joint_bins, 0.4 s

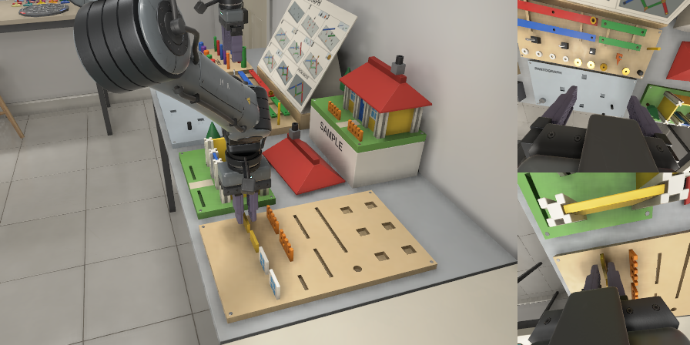R joints -10 43 -48 95 -30 -51 -7, 185 -250 32, 0 0 -100, 100 0 0, 17. L joints -22 -1 5 117 6 -94 -11, 300 279 196, 0 0 -100, 0 -100 0, 94. Torso joints 686. Base. Camera 2 -941 611, 24 80 -55, 95 -30 -1

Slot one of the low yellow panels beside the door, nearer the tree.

131 123 125 116 134 134 122 46 128 128 128 128 128 128 128 255 128 128 128 128
